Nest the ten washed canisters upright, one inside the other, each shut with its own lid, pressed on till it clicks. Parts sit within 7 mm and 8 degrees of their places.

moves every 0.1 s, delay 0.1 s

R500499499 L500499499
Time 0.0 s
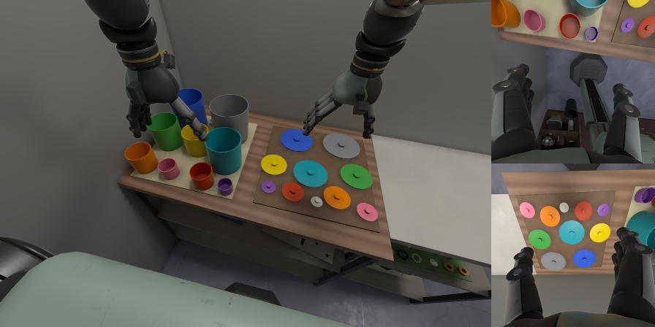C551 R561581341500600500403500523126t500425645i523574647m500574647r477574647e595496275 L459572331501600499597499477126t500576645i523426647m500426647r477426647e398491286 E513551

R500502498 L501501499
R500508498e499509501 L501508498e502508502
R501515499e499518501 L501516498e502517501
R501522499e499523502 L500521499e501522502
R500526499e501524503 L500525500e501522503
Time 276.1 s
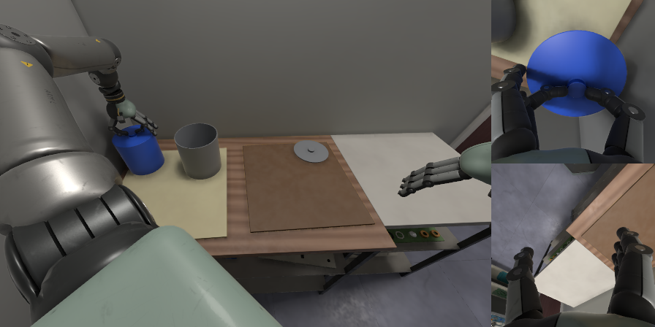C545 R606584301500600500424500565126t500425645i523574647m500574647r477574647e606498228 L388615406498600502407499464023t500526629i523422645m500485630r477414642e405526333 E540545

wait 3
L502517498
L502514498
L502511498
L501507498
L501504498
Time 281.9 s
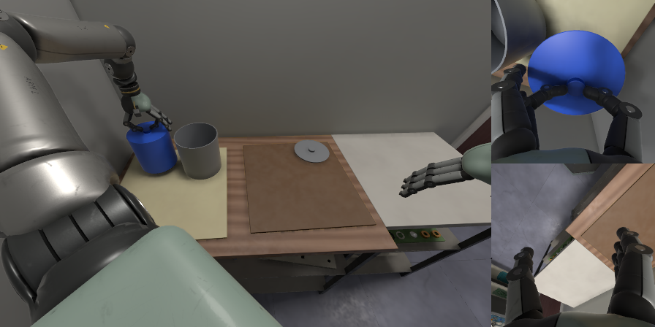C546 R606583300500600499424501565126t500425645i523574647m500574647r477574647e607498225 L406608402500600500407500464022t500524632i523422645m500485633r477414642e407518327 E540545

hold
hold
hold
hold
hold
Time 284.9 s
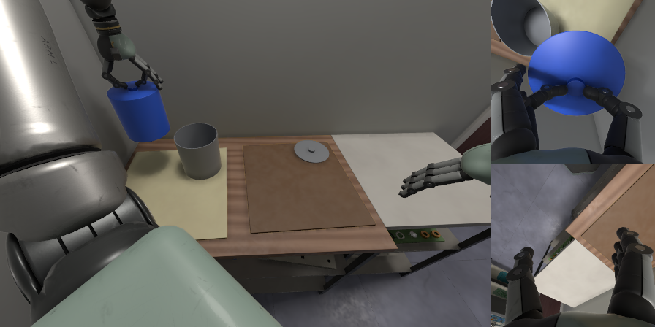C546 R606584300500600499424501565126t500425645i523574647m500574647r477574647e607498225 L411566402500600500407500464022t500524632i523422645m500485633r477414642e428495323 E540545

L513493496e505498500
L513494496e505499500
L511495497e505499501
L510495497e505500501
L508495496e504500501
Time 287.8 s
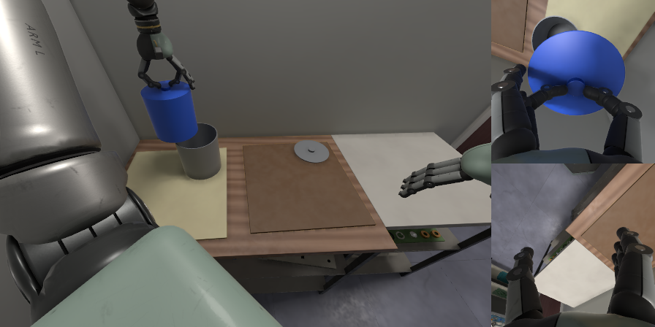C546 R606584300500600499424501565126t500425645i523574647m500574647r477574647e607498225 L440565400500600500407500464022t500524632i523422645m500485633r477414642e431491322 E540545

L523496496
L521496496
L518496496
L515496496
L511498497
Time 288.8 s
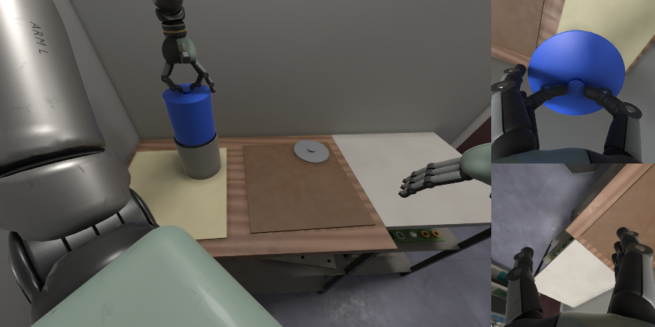C546 R605584300500600499424501565126t500425645i523574647m500574647r477574647e607498225 L455568399500600500407500464022t500524632i523422645m500485633r477414642e434492324 E540545

L501501497
L500502497
L500501498
L500500498
L501499497
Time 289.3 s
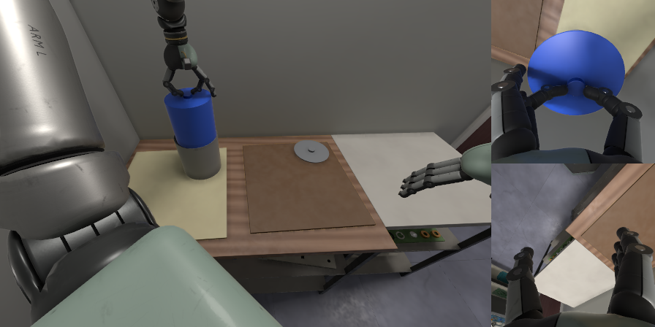C546 R605584300500600499424501565126t500425645i523574647m500574647r477574647e607498225 L455572399500600500407500464022t500524632i523422645m500485632r477414642e432493324 E540545

L501498497
L500496497
hold
hold
hold
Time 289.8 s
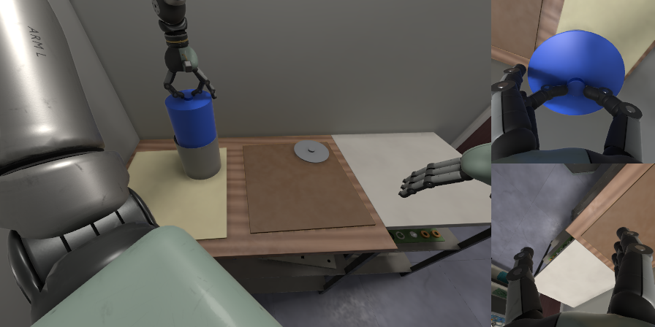C546 R605584300500600499424501565126t500425645i523574647m500574647r477574647e607498225 L455573399500600500407500464022t500524632i523422645m500485632r477414642e431494325 E540545

L500496497
L500497497
L501500497
L501504497
L501511497
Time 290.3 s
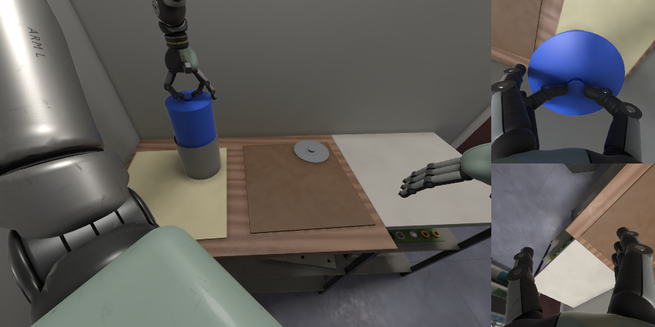C546 R605584300500600499424501565126t500425645i523574647m500574647r477574647e607498225 L455574399500600500407500464022t500524632i523422645m500485632r477414642e431494325 E540545

L500516498
L500520498
L500521497
L501522497
L501522497
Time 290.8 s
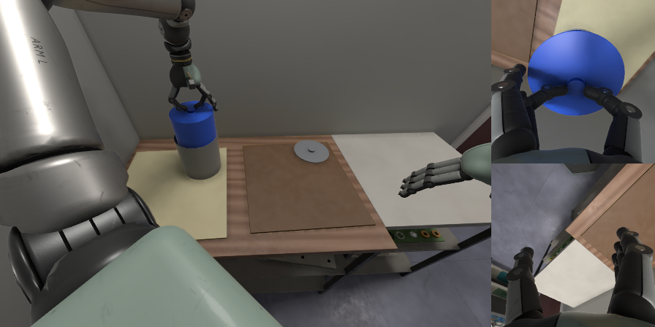C546 R605584300500600499424501565126t500425645i523574647m500574647r477574647e607498225 L455586399500600500407500464022t500524632i523422645m500485632r477414642e426500328 E540545

L501522497
L501522497
L500520497
L500520497e500510507
L500517497e501509506
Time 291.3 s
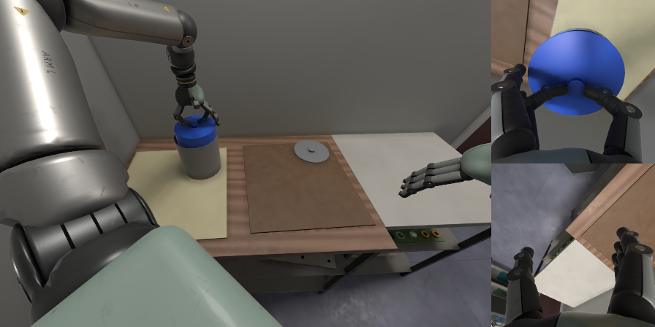C546 R606584300500600499424501565126t500425645i523574647m500574647r477574647e607498225 L455601399500600500407500464022t500524632i523422645m500485632r477414642e423507332 E540545

L501514497e501508506
L501510498501501500500e502506506
L500507498e502505505
L500503497e502504504
L500504497t500486492m500521484e503502503
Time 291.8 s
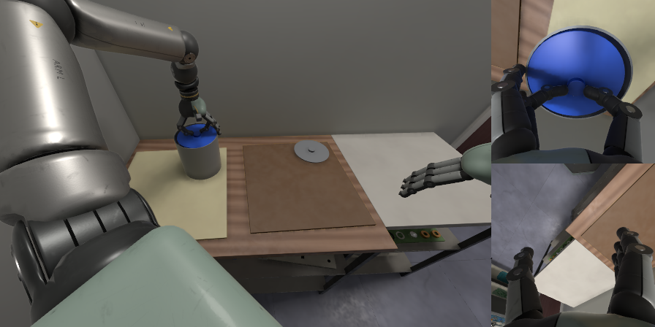C546 R606583300500600499424501565126t500425645i523574647m500574647r477574647e607498225 L455611399500600500407500464022t500525632i523421644m500485632r477414642e422511334 E540545

Lt500495498i500501501m500508496
L500497498t500501500i500501501m500499500
hold
Lt500501500m500498500
Lt500502500i500501500m500498500
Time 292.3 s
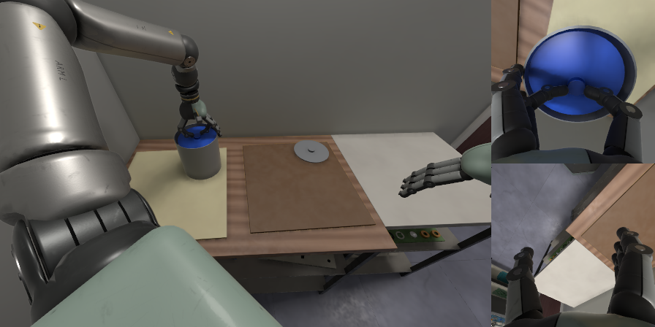C545 R605584300500600500424500565126t500425645i523574647m500574647r477574647e606498225 L455613399500600501407500464023t500525632i523420644m500485632r477414642e422511335 E540545

Lt500504500m500496500
Lt500505499i500495497m500492500r500494496
Lt500505498i500486492m500490499r500491494
L500499498t500502498i500481488r500491494
Lt500499498i500486491r500492494
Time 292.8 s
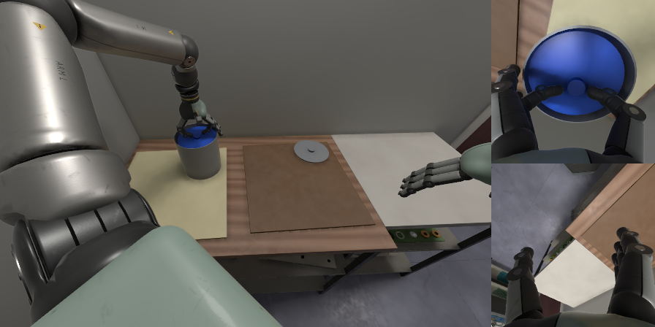C545 R605584300500600499424501565126t500425645i523574647m500574647r477574647e606498226 L455613399500600501407500464036t500530631i523412640m500476632r477408638e422511335 E540545

Li500491493r500494495
Lt500498499i500494495
Lr500496497
Lt500499500i500497498
Lr500496497
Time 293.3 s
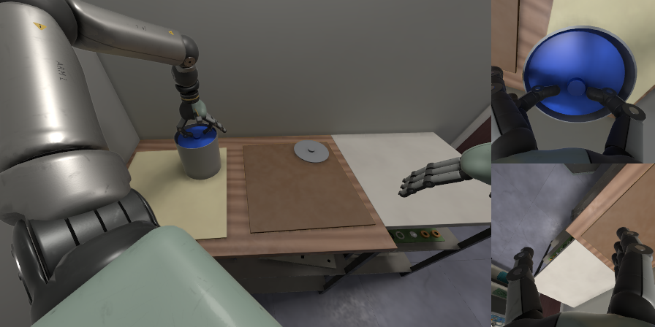C545 R605584300500600500424500565126t500425645i523574647m500574647r477574647e606498226 L455613399500600500407500464038t500529629i523399630m500473631r477403634e422511335 E540545

Lr500496496
hold
Lr500496497
Lr500498498
Lr500496496
Lr500498498
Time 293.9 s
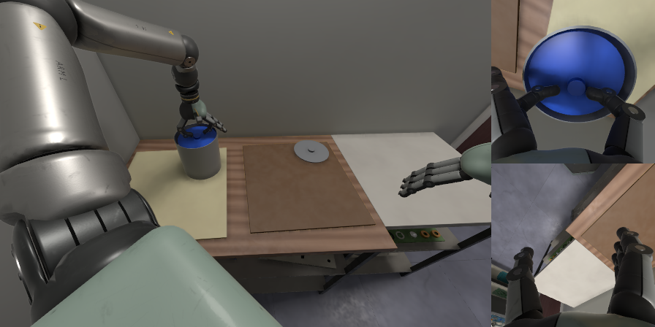C545 R605584300500600500424500565126t500425645i523574647m500574647r477574647e606498226 L455613399500600500407500464037t500528629i523398629m500473631r477399631e422511335 E540545

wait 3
L500499499
L499499499
hold
L500498499
hold
hold
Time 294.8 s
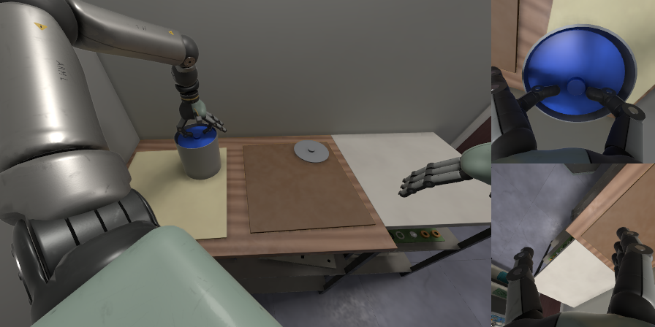C545 R605584300500600500424500565126t500425645i523574647m500574647r477574647e606498226 L455613399500600500407500464037t500528629i523398629m500473631r477397629e422511335 E540545

L496501497
L492502495
L492501495
L494499496
L496499497
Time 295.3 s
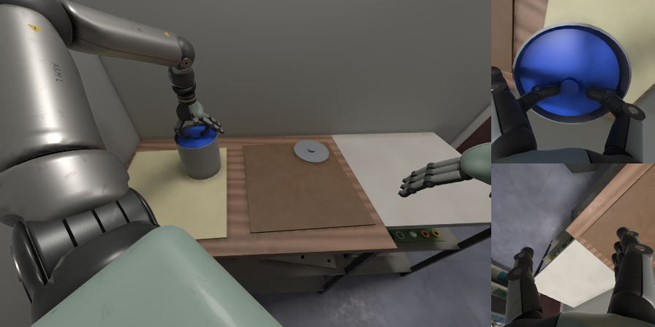C545 R605583300500600500424501565126t500425645i523574647m500574647r477574647e607498226 L452614398500600501407500464037t500528629i523398629m500473631r477397629e420512334 E540545

L497499497m500501499
Lm500502499
Lm500503499
L501499498m500504499
L502499499
L502499499m500504499
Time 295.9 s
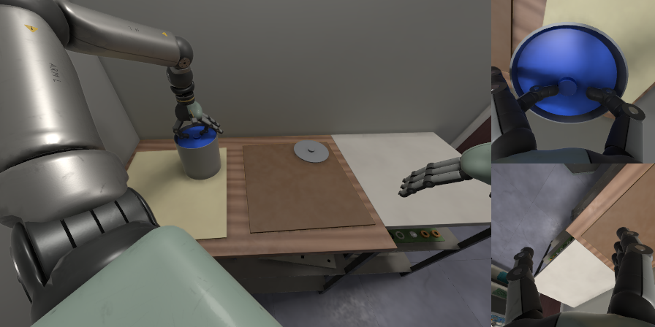C545 R605584300500600499424500565126t500425645i523574647m500574647r477574647e606498226 L452614398500600501407500464039t500528629i523398629m500472631r477397629e419512334 E540545

hold
hold
hold
L500494498t500503500m500499500
L500488498m500498500
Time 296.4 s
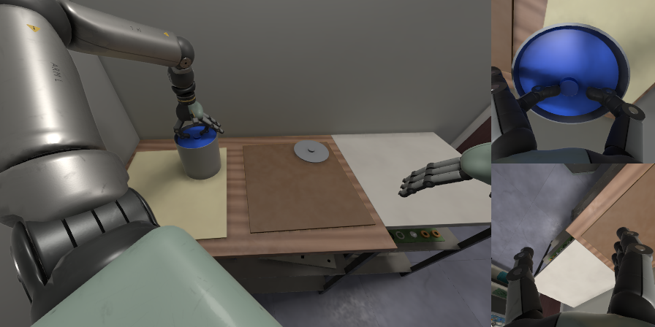C545 R605584300500600499424501565126t500425645i523574647m500574647r477574647e606498226 L452613398500600500407500464037t500528629i523398629m500474630r477397629e420512334 E540545

L500480498
L500472499m500498500
L500464499m500498500
L500461498
L500463498
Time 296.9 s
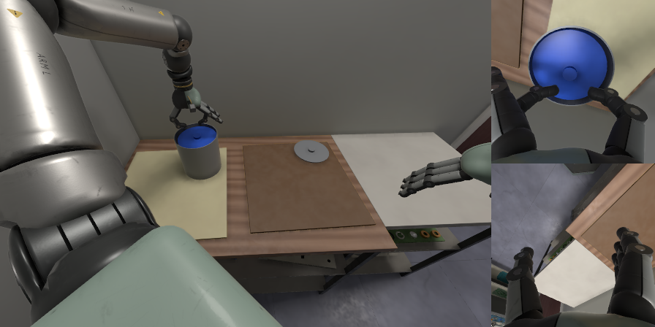C545 R605584300500600500424501565126t500425645i523574647m500574647r477574647e606498226 L452600398500600501407500464042t500531629i523398629m500472630r477397629e421507331 E540545

L500469498
L500479499
L500487499
L500494498
hold
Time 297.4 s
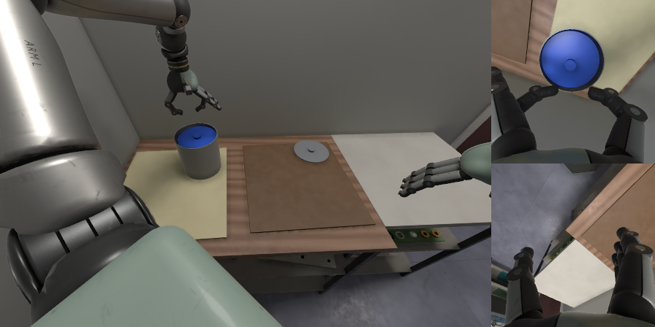C545 R605584300500600499424501565126t500425645i523574647m500574647r477574647e606498226 L452588398500600501407500464043t500531629i523398629m500471630r477397629e424500327 E540545

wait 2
R500501498 L500501499
R500508498e499509503 L500507499e504508502
R500517499e499518503 L500516498e503517501
R500523499e500523503 L500522498e502523502
R500525499e501524503 L500524499e501524503
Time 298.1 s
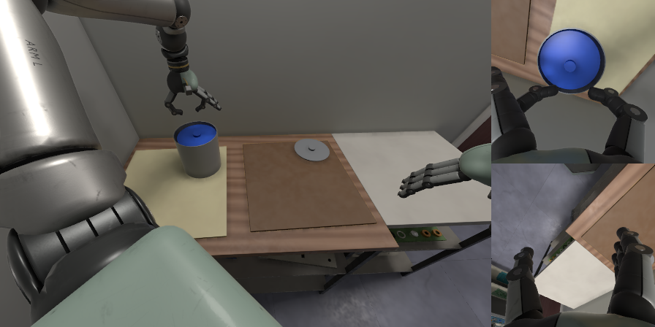C545 R605584300500600499424501565126t500425645i523574647m500574647r477574647e607498226 L452588398500600500407500464043t500531629i523398629m500471630r477397629e424500328 E540545

R500523498e501523502 L500523499e501523503
R500519498e500521502 L500519498e502521502
R500515498e498519502 L500515498e503518501
R500510498e497516501 L500510498e504515500
hold
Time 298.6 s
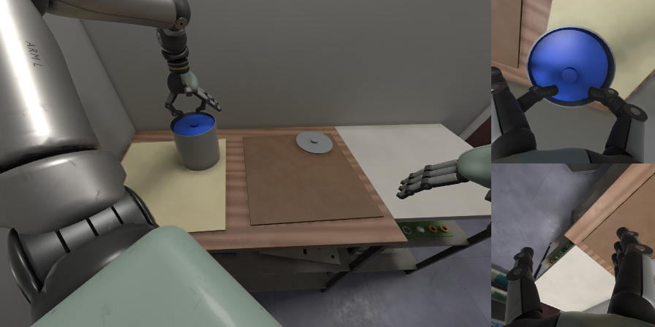C545 R605585300500600499424500565126t500425645i523574647m500574647r477574647e607498226 L452589398500600500407500464043t500531629i523398629m500471630r477397629e424501328 E540545

hold
L500498498
hold
hold
B501499499
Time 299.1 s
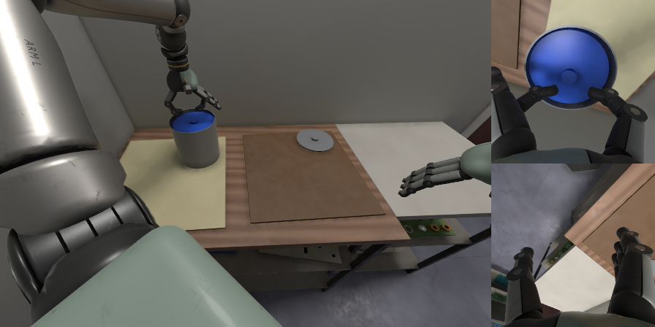C545 R605583300500600500424500565126t500425645i523574647m500574647r477574647e606498226 L452588398500600501407500464043t500531629i523398629m500471630r477397629e424500327 E540545

B506494496
B514487491
B523479485
B530471479
B536465474
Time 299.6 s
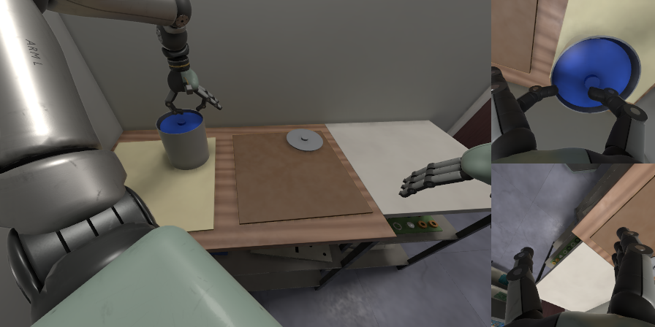C545 R607583300501600500424501565126t500425645i523574647m500574647r477574647e606498227 L453588398500600501407500464043t500531629i523398629m500471630r477397629e423500327 E540545

B541460471
B545457469
B546455467
B546455467
B546455467
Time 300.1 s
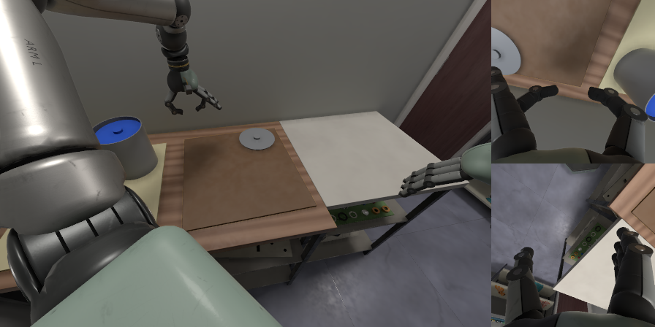C545 R606584300500600499424501565126t500425645i523574647m500574647r477574647e603498226 L452588398500600500407500464043t500531629i523398629m500471630r477397629e419500326 E540545

B543458469
B539462472
B534468476
B528474481
B520481486
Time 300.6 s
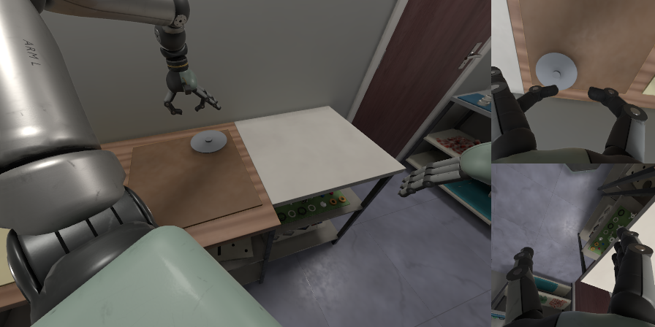C545 R605584300500600500424500565126t500425645i523574647m500574647r477574647e603498226 L452587398500600501407500464043t500531629i523398629m500471630r477397629e420500326 E540545

B512488491
hold
hold
hold
hold
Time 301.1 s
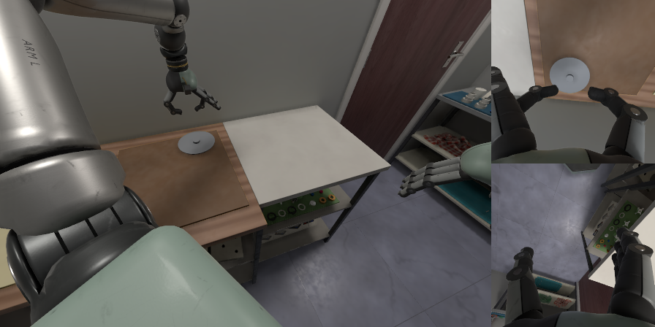C545 R605583300500600500424500565126t500425645i523574647m500574647r477574647e607498226 L452587398500600501407500464043t500531629i523398629m500471630r477397629e424500327 E540545

hold
hold
hold
hold
hold
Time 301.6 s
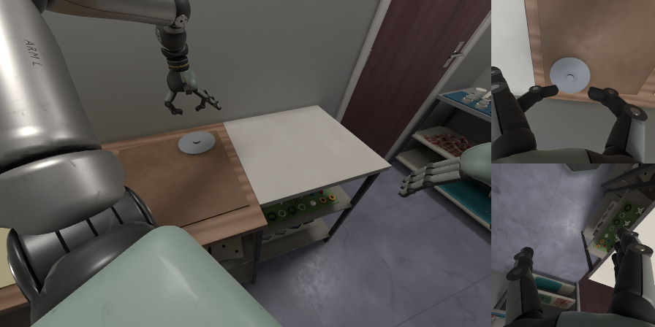C545 R605584300500600499424500565126t500425645i523574647m500574647r477574647e606498226 L452588398500600501407500464043t500531629i523398629m500471630r477397629e424500327 E540545

hold
L500502500
L500507503
L498514506
L496521510500501500500
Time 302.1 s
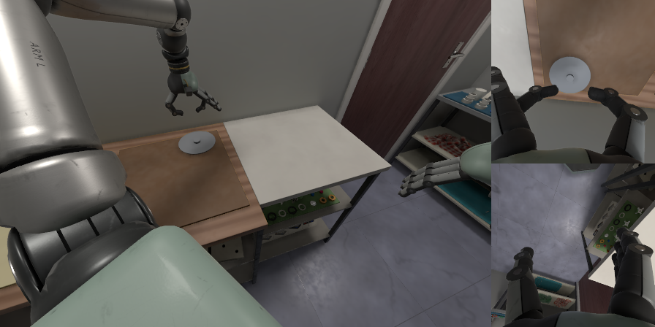C545 R605584300500600500424500565126t500425645i523574647m500574647r477574647e606498226 L452591400500600500407500464043t500531629i523398629m500471630r477397629e424502330 E540545

L495530514
L495535517
L495538518501501500500
L495539519
L494538518501501500500
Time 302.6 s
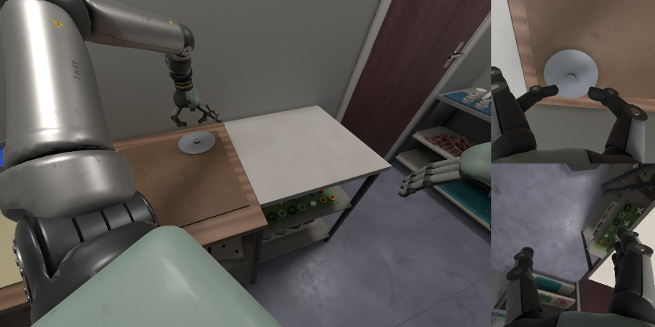C545 R605584300500600500424501565126t500425645i523574647m500574647r477574647e606498226 L449609409500600500406500466043t500531629i523398629m500471630r477397629e427510337 E540545

L495536517
L495530515
L496524512501501500500
L497516507
L499509504
